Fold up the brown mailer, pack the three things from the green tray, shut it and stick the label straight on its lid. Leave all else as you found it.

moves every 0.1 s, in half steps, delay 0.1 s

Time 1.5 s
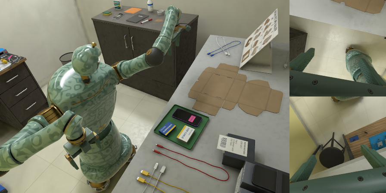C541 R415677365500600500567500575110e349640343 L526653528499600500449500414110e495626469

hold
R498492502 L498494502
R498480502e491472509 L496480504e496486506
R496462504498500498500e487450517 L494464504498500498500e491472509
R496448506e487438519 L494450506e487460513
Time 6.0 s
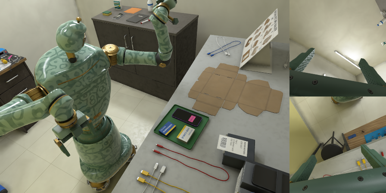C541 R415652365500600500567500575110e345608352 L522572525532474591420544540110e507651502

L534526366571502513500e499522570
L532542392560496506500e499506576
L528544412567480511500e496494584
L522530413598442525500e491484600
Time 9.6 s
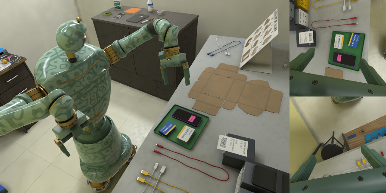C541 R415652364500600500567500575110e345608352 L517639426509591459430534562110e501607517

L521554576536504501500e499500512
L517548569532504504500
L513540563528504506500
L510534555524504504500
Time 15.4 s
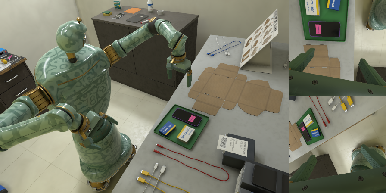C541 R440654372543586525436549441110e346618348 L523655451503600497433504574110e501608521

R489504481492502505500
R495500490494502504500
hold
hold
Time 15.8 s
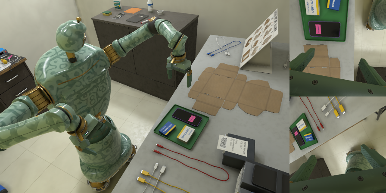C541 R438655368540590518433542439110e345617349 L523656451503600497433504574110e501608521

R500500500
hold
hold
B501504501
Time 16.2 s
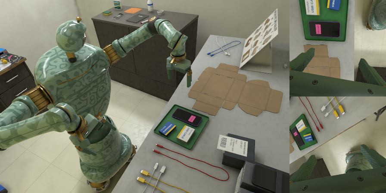C541 R438655367540590518433542439110e345617349 L523655451503600497433504574110e501608521

B502512503
B502521505
B503529507
B505536509
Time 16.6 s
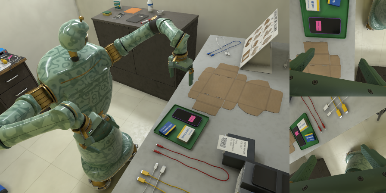C541 R443656371540590518434542438110e350617352 L527655455503600497432504573110e504608526

B506544511
B506550513
R500498504 B507556514
B508561515
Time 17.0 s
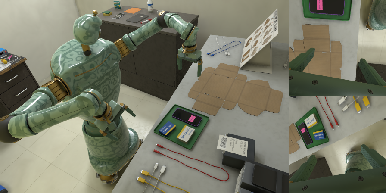C541 R460656386539590520436542436110e369617363 L542655473503600497430504571110e517608543

B508565516
B508568517
B508570517
B508570517
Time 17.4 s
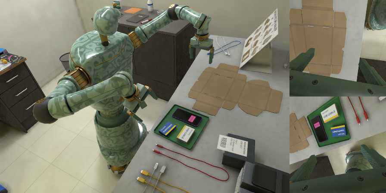C541 R486656409538590521439542433110e395617382 L563656500503600497426504567110e535608568

B509570518
B509568517
B508565516
B507561515
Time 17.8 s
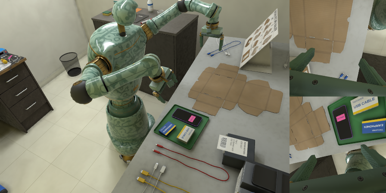C541 R513655436537590523442542430110e423617404 L585656530503600497423504564110e553608597

B507557514
B506550513
B506545511
B505537509
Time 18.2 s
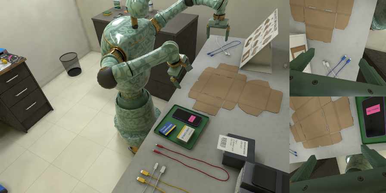C541 R533655459536590525445542427110e445617423 L602656557503600497420504560110e567608622

B504530508
B502521506
B501512503
hold
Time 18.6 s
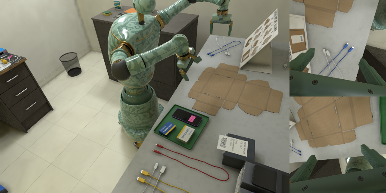C541 R544655472535590526447542426110e457617434 L610656571503600497419504558110e574608635

hold
hold
hold
R525514510500500500460 L484512477500500500490
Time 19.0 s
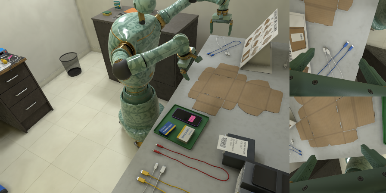C541 R545655473535590526447542426110e458617435 L610655572503600498419504558110e574608636

R553532516500500500460 L468526448
R577548522500500500460 L455540423
R592556529500498500460 L444546408500498500500
R600558533500498498460 L441548403
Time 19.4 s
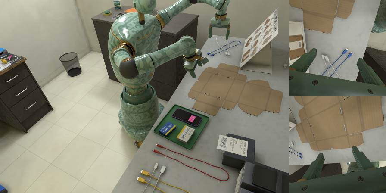C541 R555662476535590526447542426056e468619437 L605661562503600498419504558100e576608630

R602560533500500498470 L439550399e508500416
R602560531500500498500 L439550399498500500500
R600560531 L439548401
R592570529 L437550401
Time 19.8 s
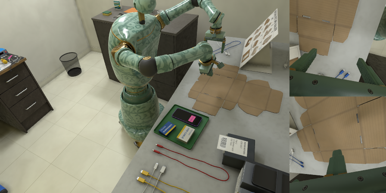C541 R576675482534590527448542426000e489624445 L592672540504600498418504557100e578608612

R577576524500500496500 L441552401498498500500
R545574515 L444560408
R516564505 L452568420e484532417
R502538500 L469570452
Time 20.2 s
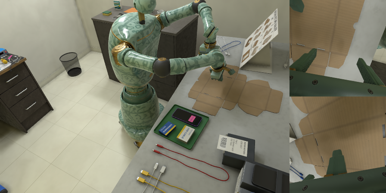C541 R592691487534590527449542425000e503634455 L580684519504600499418504556100e576613591

R500512500 L489564483
L498540500
hold
hold
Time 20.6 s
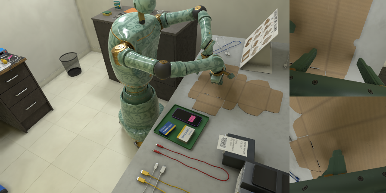C541 R593696487535590527449542425000e504637455 L576697513503600498418504557100e576620583

hold
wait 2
L500498500
R498498502 L500496502
L500498502
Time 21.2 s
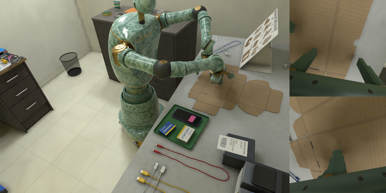C541 R593696487535590527449543425000e504637455 L576697513504600498418504556100e576620583

hold
hold
R496514494498498500500
R495530488496498500500 L498500500
R495530490 L496516494
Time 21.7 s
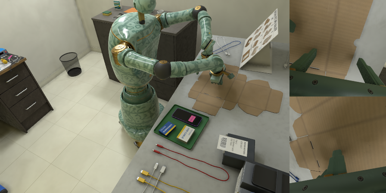C541 R592697487535590526449542425000e503638455 L576697513504600498418504556100e576620584

R496520496 L495532488
R498512498 L497528490
R498516498 L502518494
R496516498 L508508495
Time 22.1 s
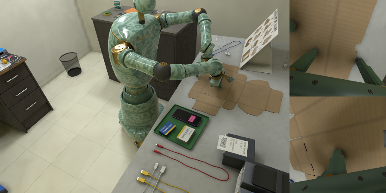C541 R592701485536590526450542424000e503640454 L575701511504600498418504556100e576624581

L510504495500498500500
R494514500 L513504493
L511502493
R494514502 L508496495498500498500
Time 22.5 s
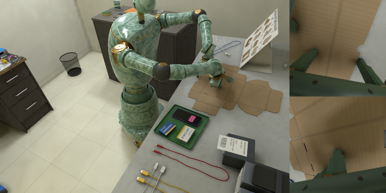C541 R592701485536590526450542424000e503640454 L576702511502600499417503556101e575625580

L504492496
L500492500
L496496502
L496502502
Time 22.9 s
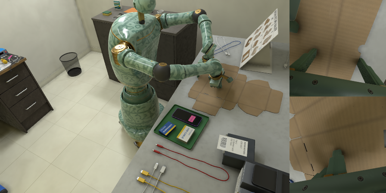C541 R592701485536590526450542424000e503640454 L576701511503600498417503556101e575625580

L498508500
L504506496
L508502495498500498500
L510488495491500487500
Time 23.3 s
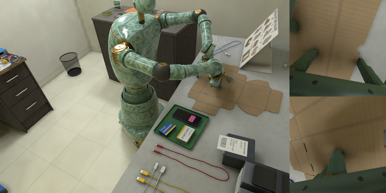C541 R592701485536590526450542424000e503640454 L576702511502600498417503556101e575625580

L506474496484500475500
L506464496480500470500
L506460496480500470500e494452522
L508458497482500475500e491454515
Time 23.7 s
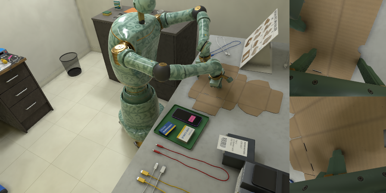C541 R592701485536590526450542424000e503640454 L576698510516598489419520555102e576619584

L511454493484500477500
L519456489485498487500
L531458482484498499500
L546468471481500513500
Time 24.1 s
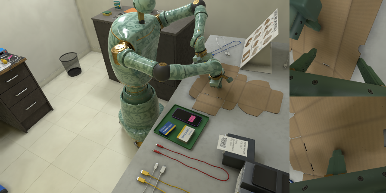C541 R592701485537590525450542424000e503640454 L578689510530593478423538551102e574612588

L559484466480502523500
R496514502 L565498463484502529500
L563510462486502531500
L559522466488504527500
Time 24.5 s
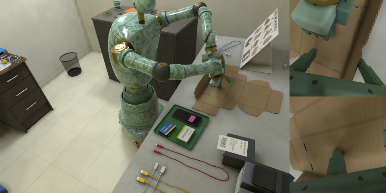C541 R592701485536590525450542424000e502640454 L588685503515593467418530548101e579619592

R498514500 L552532470492504524500
L542540475497504518500
L532542480499504512500
L521542485501504508500
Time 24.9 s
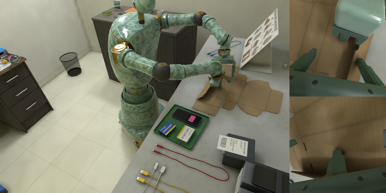C541 R592701485536590526450542424000e503640454 L598691497495592462415516550101e579633586

R500516500 L521548487504504502500
R500516500 L519544489
L517538493499498492500
L517536493
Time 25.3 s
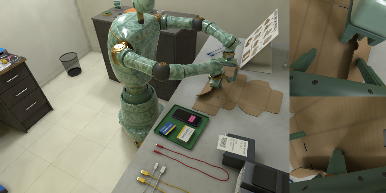C541 R592701485537590525450542424000e503640455 L599694496485593465415506553102e576638579

hold
L515532493497500490500
hold
hold
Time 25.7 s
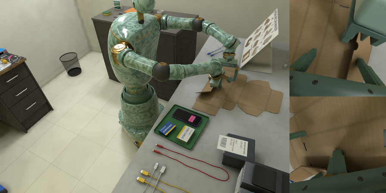C541 R592701485536590525450542424000e503640454 L600695496485592465415506552101e576639579

hold
hold
hold
hold
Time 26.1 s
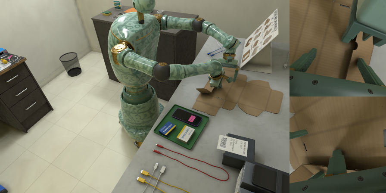C541 R592701485536590526450542424000e503640454 L600696496486593465415507552101e576639579

hold
hold
hold
hold
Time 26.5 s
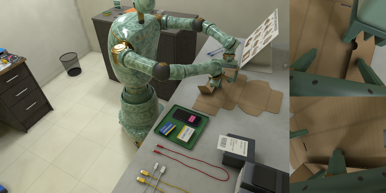C541 R592701485536590526450542424000e503640454 L600696495487593465415508552101e576639579

L497486508495496484500e519468541
L483456519494494475500e525436570
L466452530496494476500
L457464535499496480500
